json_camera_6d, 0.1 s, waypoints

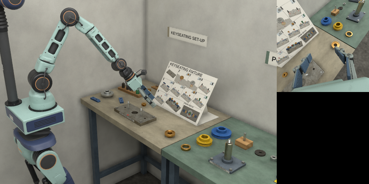R 78 48 1959, 65 69 32, 4 39 -92, 94. Base. Camera 988, -1 -92 -39
{"arm": {"position": [0.078, 0.048, 1.959], "rotation": [0.761, -0.608, -0.226, 0.041, 0.393, -0.919], "gripper": 0.094}, "base": [0.000, 0.000, 0.000]}

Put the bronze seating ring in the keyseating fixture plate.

{"arm": {"position": [0.123, 0.107, 1.930], "rotation": [0.709, -0.577, -0.405, -0.207, 0.378, -0.902], "gripper": 0.090}, "base": [0.000, 0.000, 0.000]}
